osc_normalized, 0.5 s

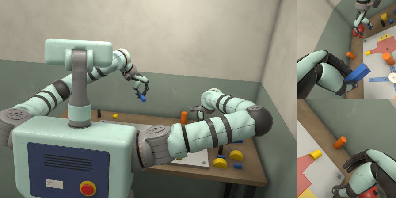R 518 -393 100, 0 1 -100, 99 11 0, 41, tips 13 13 105, 18 66 105, 4 67 105. L 499 -118 226, 1 -1 -100, -59 81 -1, 10, tips 13 -25 105, 19 -47 106, 4 -49 105. Base. Camera -580 -275 760, 89 10 -45, 13 -99 4

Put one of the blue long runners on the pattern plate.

[0.091, -0.706, -0.209, -0.003, 0.001, 0.113, -0.03, 0.000, 0.000, 0.000, 0.000, 0.000, 0.000, 0.000, 0.000, 0.000, -0.510, -0.233, -0.437, 0.000, -0.014, -0.568, 1.00, 0.000, 0.000, 0.000, 0.000, 0.000, 0.000, 0.000, 0.000, 0.000, 0.000, 0.000, 0.000]
